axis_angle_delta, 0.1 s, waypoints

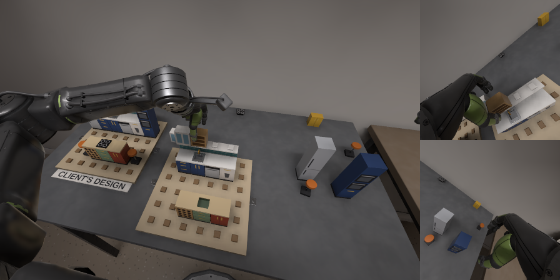R 465 -391 307, 1 1 -100, 100 0 1, 66, tips 15 6 124, 24 88 126, 6 87 125, -10 40 66, -21 39 59. L 483 134 196, 0 0 -100, -100 2 0, 57, tips 15 -11 125, 24 -83 126, 7 -83 126, -10 -41 63, -21 -39 57. Base. Head 12 47. Camera 101 15 576, 66 14 -73, 21 -98 0

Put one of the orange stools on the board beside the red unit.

right position: 5.2 -1.1 -2.5; rotation: -0.01 0.02 -1.00 7.4; gripper: 5.4; thumb: 0.0 0.8 0.0; index: 0.0 -0.4 0.0; middle: 0.0 -0.5 0.0; ring: 0.0 0.0 0.0; little: 0.0 0.0 0.0
left position: -0.6 6.8 3.8; rotation: 0.06 0.58 0.81 1.0; gripper: 7.4; thumb: 0.0 0.8 0.0; index: 0.0 -0.7 0.0; middle: 0.0 -0.7 0.0; ring: 0.0 0.0 0.3; little: 0.0 0.0 0.3
base: 0.0 0.0 0.0
head: -0.4 0.0
